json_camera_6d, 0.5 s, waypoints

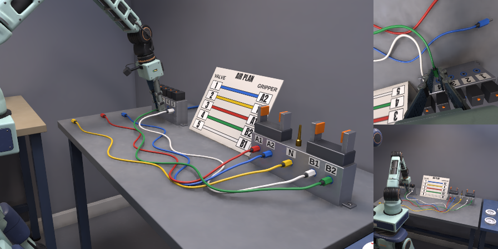R -105 -72 1361, 22 88 43, -53 -26 81, 15. Base. Camera 422, 0 -95 -31
{"arm": {"position": [-0.105, -0.072, 1.361], "rotation": [-0.820, 0.400, -0.409, -0.530, -0.261, 0.807], "gripper": 0.015}, "base": [0.000, 0.000, 0.000]}

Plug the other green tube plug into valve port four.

{"arm": {"position": [-0.095, -0.075, 1.368], "rotation": [-0.820, 0.402, -0.408, -0.530, -0.261, 0.807], "gripper": 0.000}, "base": [0.000, 0.000, 0.000]}
